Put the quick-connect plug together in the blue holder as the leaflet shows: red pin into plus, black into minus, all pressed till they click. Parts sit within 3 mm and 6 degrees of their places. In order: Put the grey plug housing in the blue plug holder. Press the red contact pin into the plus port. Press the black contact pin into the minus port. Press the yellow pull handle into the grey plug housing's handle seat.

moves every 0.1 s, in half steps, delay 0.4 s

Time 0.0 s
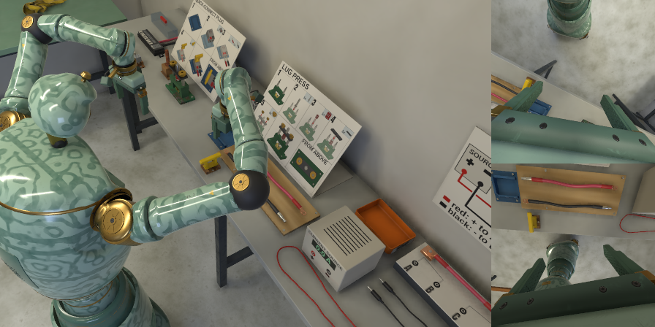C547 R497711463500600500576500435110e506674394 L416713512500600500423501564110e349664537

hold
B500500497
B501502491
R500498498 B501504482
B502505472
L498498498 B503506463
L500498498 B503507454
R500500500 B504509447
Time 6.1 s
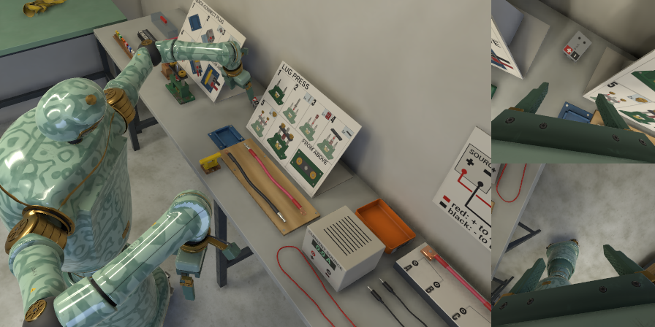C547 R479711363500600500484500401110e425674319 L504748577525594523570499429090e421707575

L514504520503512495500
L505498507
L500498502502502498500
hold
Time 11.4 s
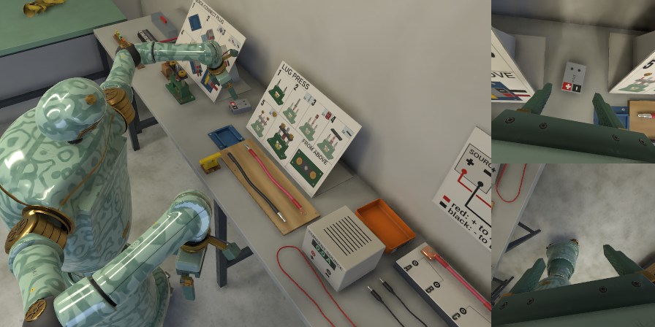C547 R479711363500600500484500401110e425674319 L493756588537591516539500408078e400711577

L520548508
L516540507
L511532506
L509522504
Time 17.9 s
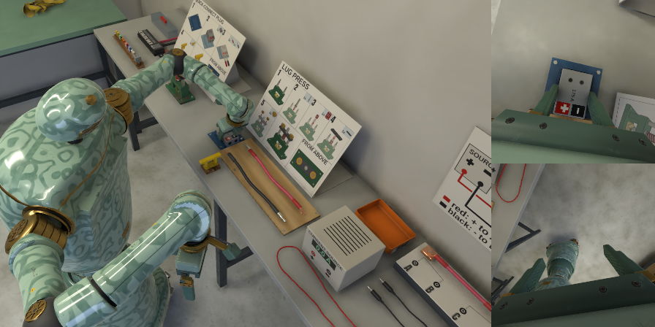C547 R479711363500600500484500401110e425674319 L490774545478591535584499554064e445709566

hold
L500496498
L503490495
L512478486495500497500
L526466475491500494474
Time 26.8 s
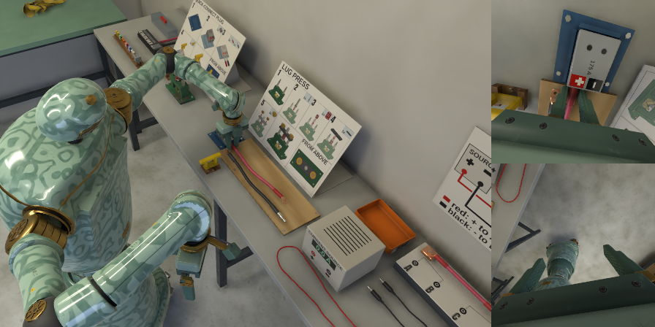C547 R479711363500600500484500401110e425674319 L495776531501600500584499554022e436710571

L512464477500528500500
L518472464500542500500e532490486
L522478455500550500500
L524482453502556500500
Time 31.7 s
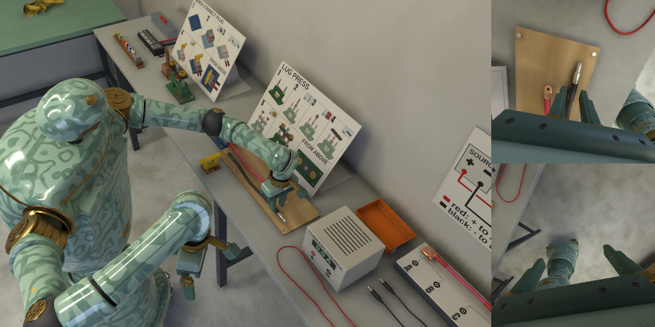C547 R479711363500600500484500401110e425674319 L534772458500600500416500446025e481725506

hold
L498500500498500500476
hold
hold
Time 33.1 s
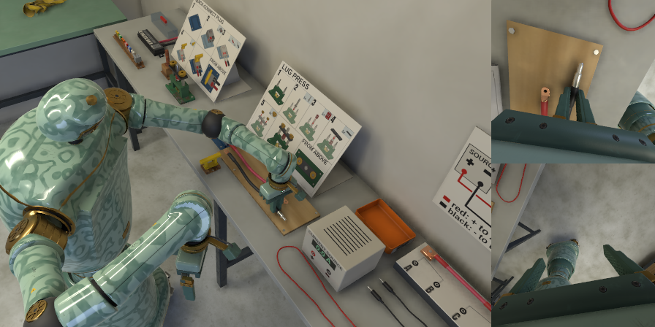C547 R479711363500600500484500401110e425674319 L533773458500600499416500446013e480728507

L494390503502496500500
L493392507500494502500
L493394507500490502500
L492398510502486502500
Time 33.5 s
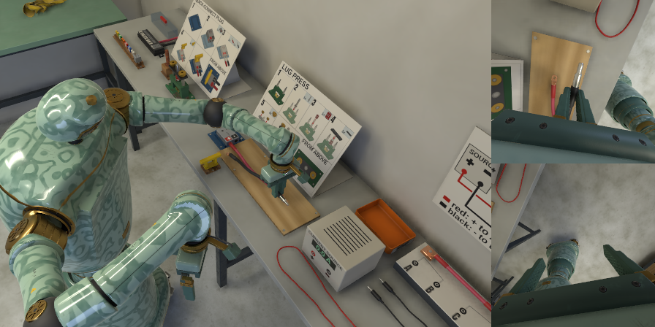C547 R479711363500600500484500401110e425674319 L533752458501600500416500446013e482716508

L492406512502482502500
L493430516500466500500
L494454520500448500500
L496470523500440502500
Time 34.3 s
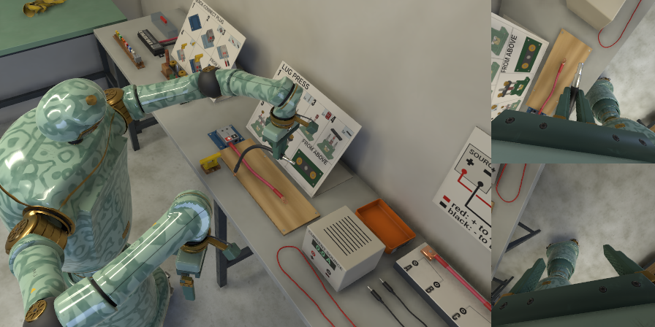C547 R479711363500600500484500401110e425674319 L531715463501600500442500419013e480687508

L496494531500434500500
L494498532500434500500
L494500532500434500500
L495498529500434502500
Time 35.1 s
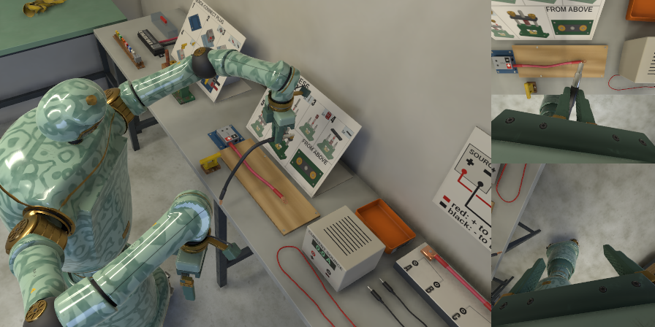C547 R479711363500600500484500401110e425674319 L529712476501600501540500408013e475677518

L497496527498432500500
L495498529500434502500
L494500532500434500500
L492504534500434500500
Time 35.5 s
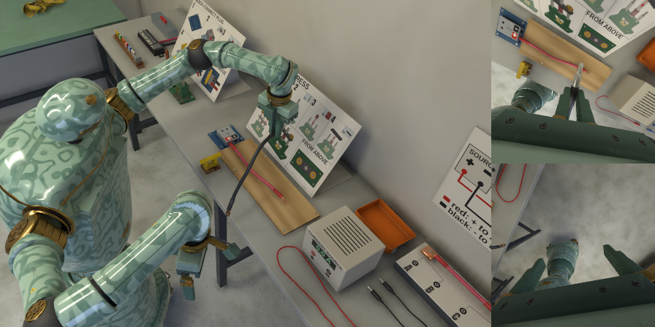C547 R479711363500600500484500401110e425674319 L528712482501600501580500440013e471672522

L489508539498434500500
L487510541498434500500e483504538
L486512543500436500500e485516541
L484520546500442500500
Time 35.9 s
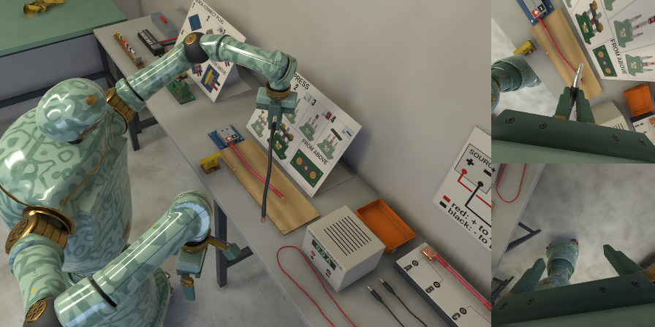C547 R479711363500600500484500401110e425674319 L528712489501600501599499488013e468669526

L481530548500452500500
L473546552498470498500
L466564557498486498500
L464576558
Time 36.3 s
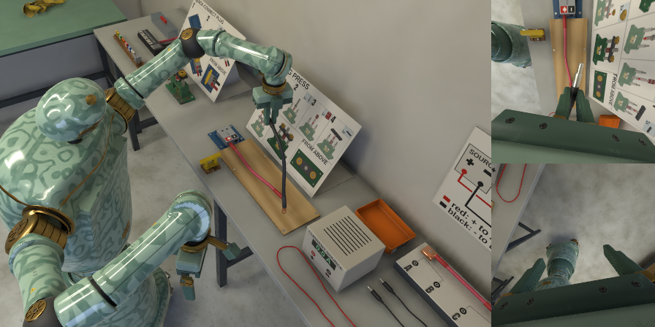C547 R479711363500600500484500401110e425674319 L525715498500600501593500537013e465670534

L467582551
L470588544
L473592540
L478594533
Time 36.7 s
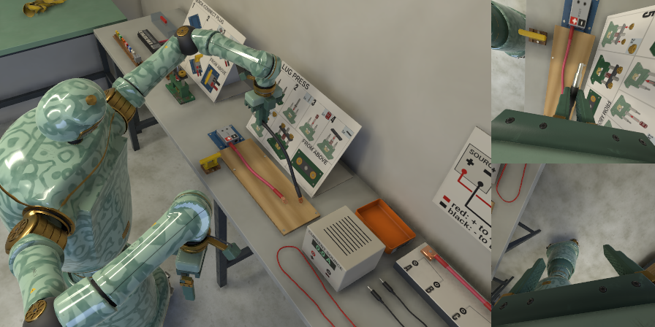C547 R479711363500600500484500401110e425674319 L519728510501600500584499555013e459675546

L482596526
L487594519e494534513
L492588512
L493570507
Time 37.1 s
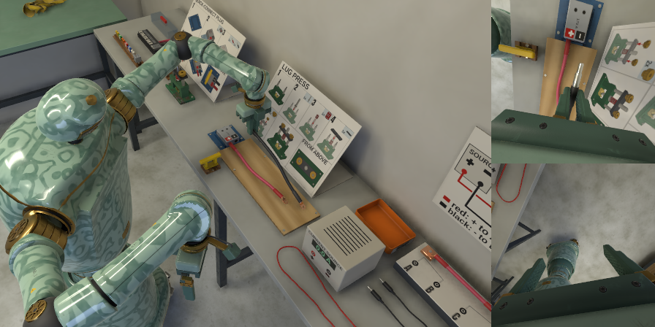C547 R479711363500600500484500401110e425674319 L512748520500600501584500554013e453687558

L493552505
L491532508
L487518508
L487508507
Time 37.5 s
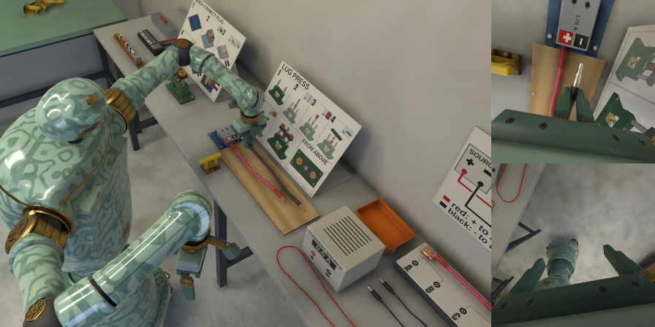C547 R479711363500600500484500401110e425674319 L510769523500600501584500554013e452695561

L491502504
L496500503
hold
hold
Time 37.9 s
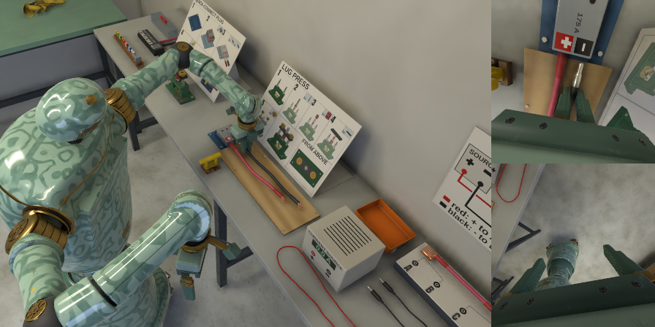C547 R479711363500600500484500401110e425674319 L508776525500600501584499554013e451699562

L498498500
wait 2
L496498503498500500500
L493498505
L488498512e480510514
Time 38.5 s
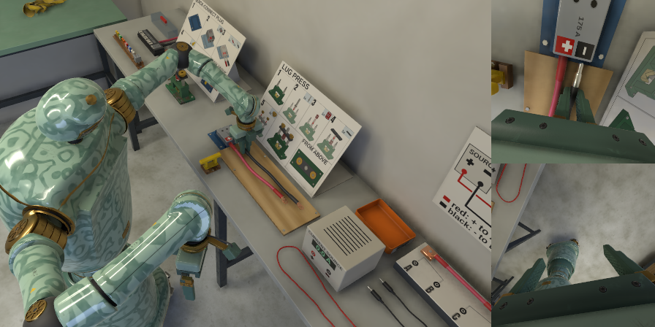C547 R479711363500600500484500401110e425674319 L507776525500600501584499554013e450699563

L485498519e477516517
L482500524e475510517
L482500526
L484498523500500500500
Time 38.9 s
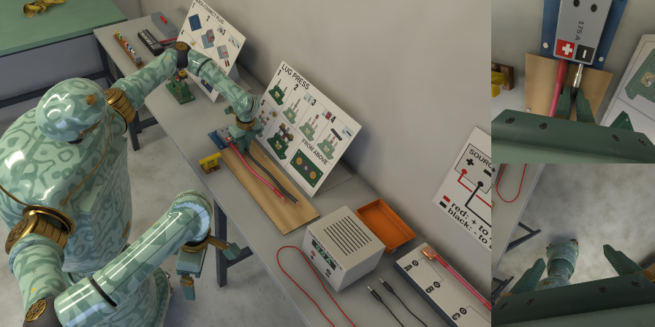C547 R479711363500600500484500401110e425674319 L506776526500600500584500554013e449700563

L484498525
L483500528
L482502532
L483502528
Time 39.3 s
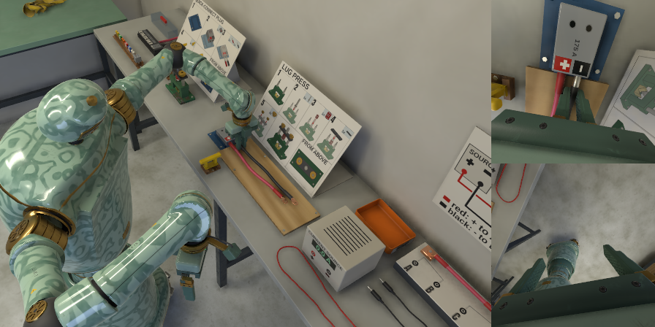C547 R479711362500600500484500401110e425674319 L503776531500600499584500554013e444702567

L488502521
L491500516
hold
L492502512
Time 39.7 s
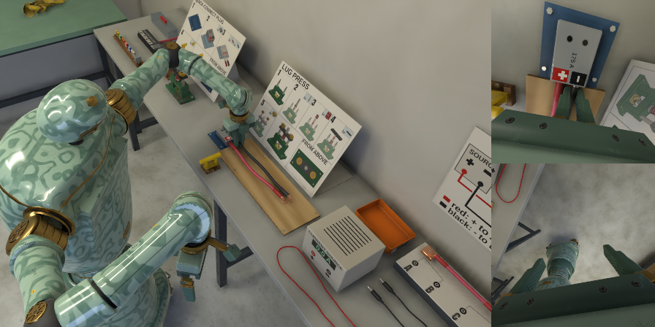C547 R479711362500600500484500401110e425674319 L501776534501600498584500554013e440703569

L494502509
L499502504
L500502500
L502500498
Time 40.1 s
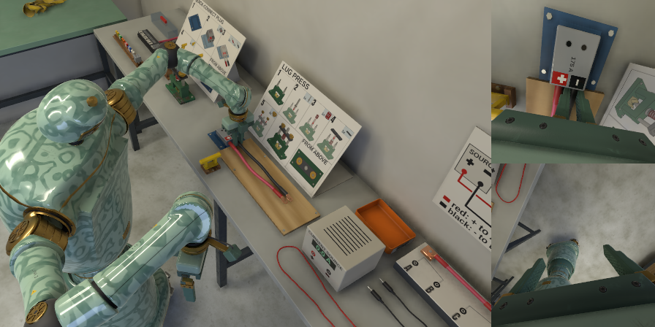C547 R479711362500600500484500401110e425674319 L500776535501600498584500554013e438704570

L502498498
L502498498
hold
hold
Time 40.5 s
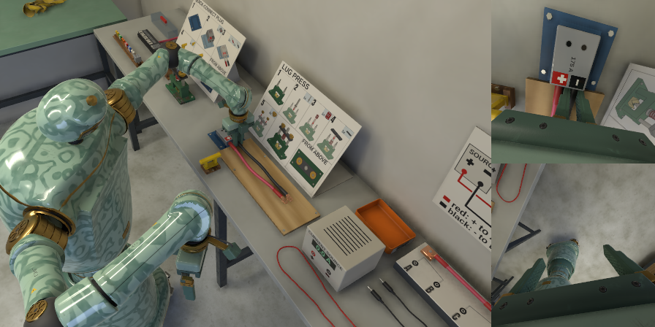C547 R479711363500600500484500401110e425674319 L500776535500600500584500554013e439703569

hold
hold
L500498498500500498510
L500498498500500498506
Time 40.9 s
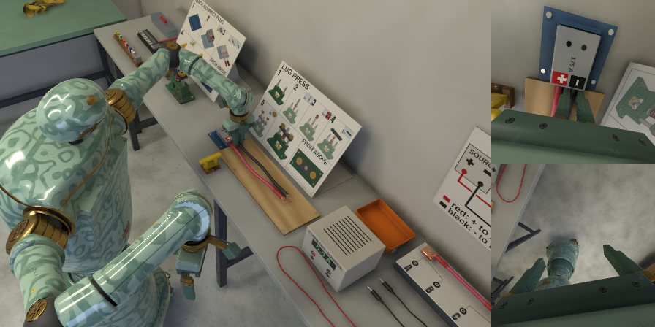C547 R479711363500600500484500401110e425674319 L501776535500600500584500554013e440703569

hold
hold
hold
hold
L500494500
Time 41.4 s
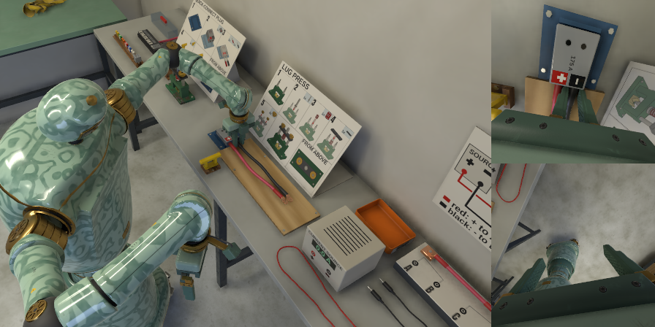C547 R479711363500600500484500401110e425674319 L501776534500600500584500554019e440703569

L500488498
L495472497500506500500
L489460494500514500527
L481456485500528500500
L473460477500544500500
L466466472500554500500
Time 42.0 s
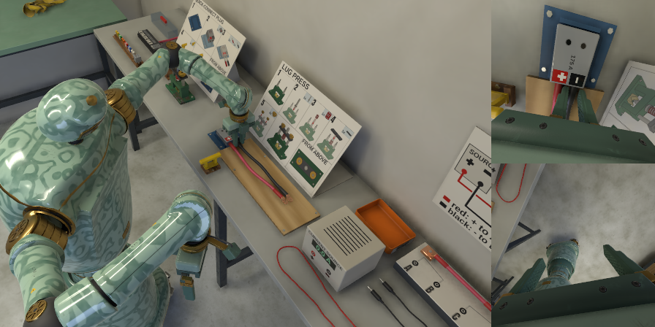C547 R479711363500600500484500401110e425674319 L501775534501600500584499554019e440703569

L463468468500556500500
L463470468500558502500
L465472466502560502500
L467476464500558500500
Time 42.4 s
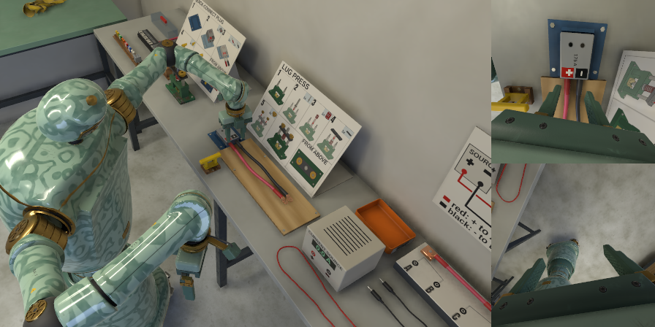C547 R479711363500600500484500401110e425674319 L497766531501600499594499535046e437702570

L466480462500558500500e504490499
L469486457500558500500e513484493
L473492452500558502500
L472496450500558502500
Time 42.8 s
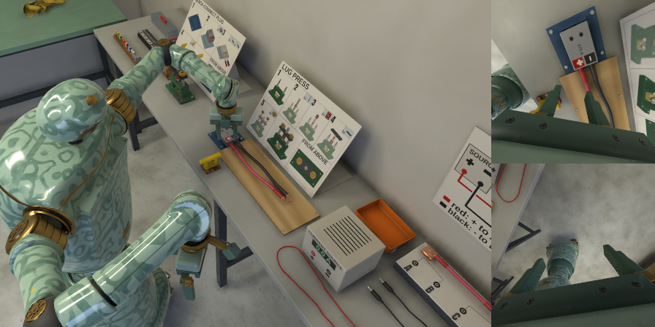C547 R479711363500600500484500401110e425674319 L490759524501600500600499491046e435702571

L474496450500558500500
L477496455500552500500
L479496463500542500500
L487496476498528500500
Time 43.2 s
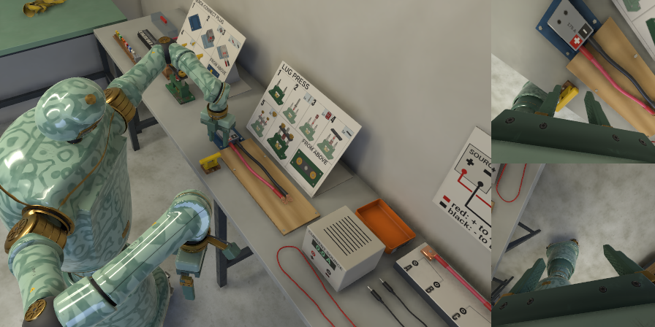C547 R479711363500600500484500401110e425674319 L483756514501600500586499448046e437700570

L494498489498512500500
L497500496500504500500
L498500500
hold
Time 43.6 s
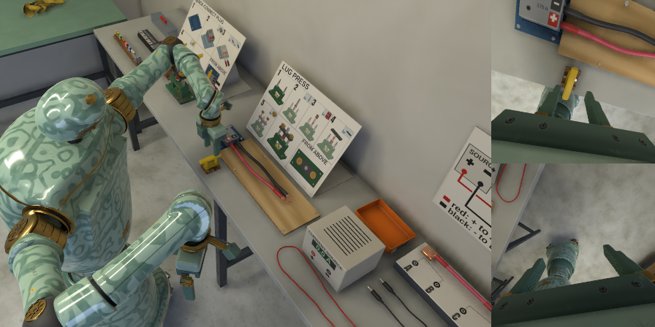C547 R479711363500600500484500401110e425674319 L478756504501600500559500419046e443698567

hold
hold
L498502502500500500491
L499508504
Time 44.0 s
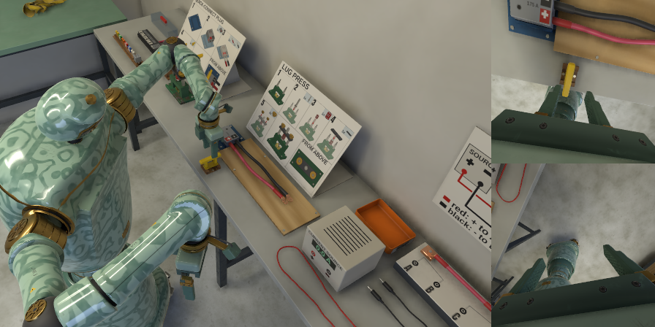C547 R479711363500600500484500401110e425674319 L477755503501600500554500416046e444697566

L498524509500498500500
L496538513
L496544513
L496542509
L497532505
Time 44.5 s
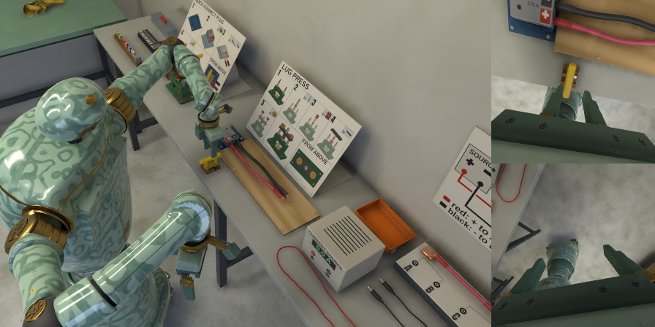C547 R479711363500600500484500401110e425674319 L477757503501600500554500416037e443698567

L500524502
L500514500
L500506500
hold
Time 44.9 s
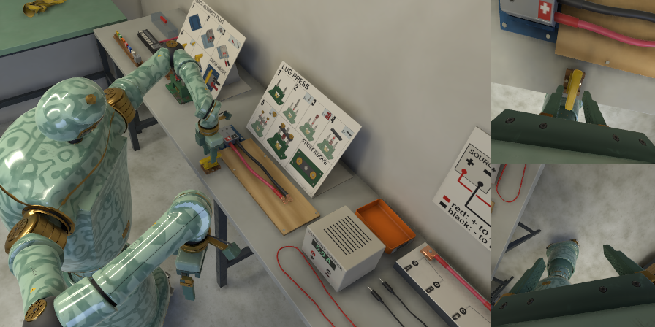C547 R479711363500600500484500401110e425674319 L477767506500600500555500416037e441702568

hold
L498498498500500500464
hold
hold
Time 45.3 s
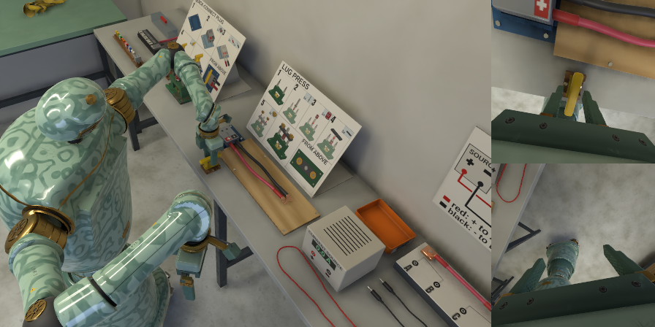C547 R479711363500600500484500401110e425674319 L477769506500600500555500416037e442703568

hold
hold
hold
L500496500
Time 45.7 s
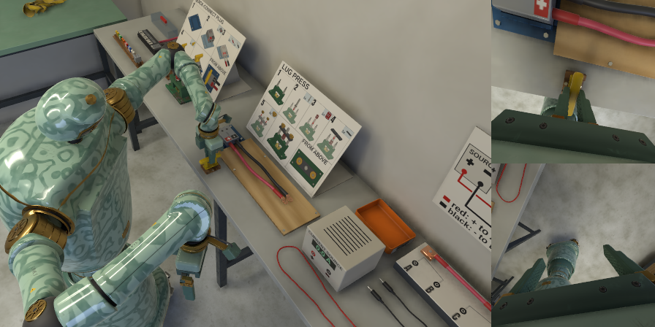C547 R479711363500600500484500401110e425674319 L477769506500600500555500416015e442703568

L500492502
L501480508
L503466518
L507460539
L514462563
L520470584
L524480595
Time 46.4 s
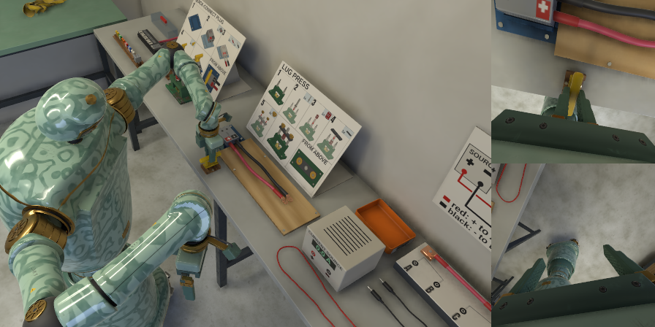C547 R479711363500600500484500401110e425674319 L477767507500600500555500416015e441703568

L525490599
L525496599
L524502595
L520506584
